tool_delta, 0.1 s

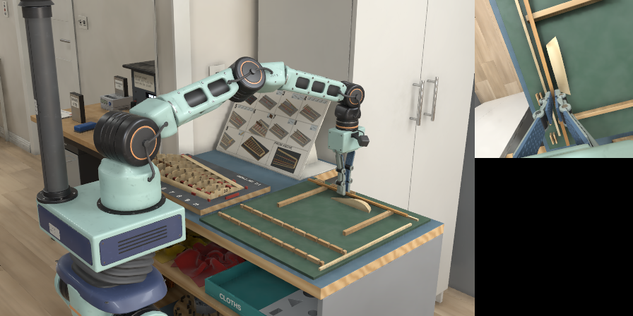R 309 663 1651, 0 100 0, -76 0 -65, 7. Base. Camera 701, 0 33 95, 100 1 0

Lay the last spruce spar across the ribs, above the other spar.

R500500489500500500493 B500500500
